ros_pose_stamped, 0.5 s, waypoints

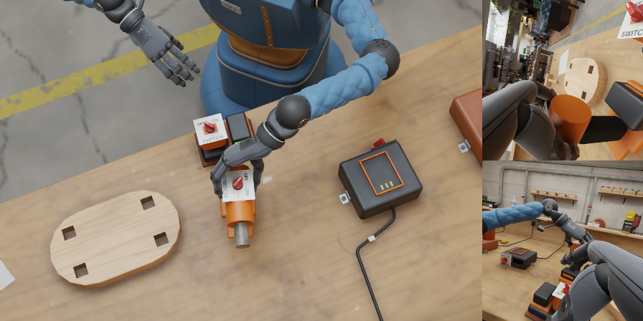R 532 -1 218, -14 60 -79, 66 65 37, 96, tips 17 -11 123, 29 103 124, 6 104 125, -18 104 121. L 768 239 189, 56 16 -81, -41 90 -11, 51, tips 17 -16 124, 27 -84 126, 6 -83 124, -16 -87 121. Camera 1310 563 1733, -35 -20 -91, -40 92 -5
right_pose: {position: {x: 0.5316, y: -0.0007, z: 0.2182}, orientation: {x: -0.317, y: -0.890, z: -0.274, w: 0.179}}
right_gripper: {position: 0.0960}
right_thumb: {thumb_x: 0.0168, thumb_y: -0.0107, thumb_z: 0.1225}
right_index: {index_x: 0.0288, index_y: 0.1033, index_z: 0.1244}
right_middle: {middle_x: 0.0056, middle_y: 0.1042, middle_z: 0.1248}
right_ring: {ring_x: -0.0177, ring_y: 0.1039, ring_z: 0.1213}
left_pose: {position: {x: 0.7683, y: 0.2391, z: 0.1891}, orientation: {x: -0.219, y: 0.927, z: 0.012, w: 0.306}}
left_gripper: {position: 0.0513}
left_thumb: {thumb_x: 0.0172, thumb_y: -0.0157, thumb_z: 0.1236}
left_index: {index_x: 0.0269, index_y: -0.0839, index_z: 0.1259}
left_middle: {middle_x: 0.0056, middle_y: -0.0831, middle_z: 0.1244}
left_ring: {ring_x: -0.0161, ring_y: -0.0867, ring_z: 0.1212}

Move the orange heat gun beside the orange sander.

right_pose: {position: {x: 0.5319, y: -0.0005, z: 0.2184}, orientation: {x: -0.317, y: -0.890, z: -0.274, w: 0.179}}
right_thumb: {thumb_x: 0.0170, thumb_y: -0.0099, thumb_z: 0.1229}
right_index: {index_x: 0.0287, index_y: 0.1034, index_z: 0.1246}
right_middle: {middle_x: 0.0056, middle_y: 0.1036, middle_z: 0.1244}
right_ring: {ring_x: -0.0180, ring_y: 0.1036, ring_z: 0.1213}
left_pose: {position: {x: 0.6938, y: 0.2728, z: 0.1893}, orientation: {x: 0.058, y: 0.946, z: -0.068, w: 0.310}}
left_gripper: {position: 0.0367}
left_thumb: {thumb_x: 0.0159, thumb_y: -0.0508, thumb_z: 0.1136}
left_index: {index_x: 0.0284, index_y: -0.0770, index_z: 0.1258}
left_middle: {middle_x: 0.0056, middle_y: -0.0615, middle_z: 0.1194}
left_ring: {ring_x: -0.0162, ring_y: -0.0799, ring_z: 0.1212}
